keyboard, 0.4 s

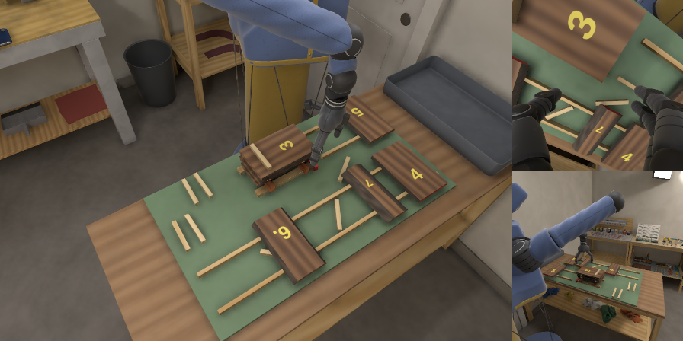R 223 878 761, -1 100 -1, 50 1 87, 125, tips 0 -74 177, 15 73 178, -15 73 178. Base. Camera 1032, 1 80 60, 100 -1 0

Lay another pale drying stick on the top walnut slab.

> d64 f58 w8 q8
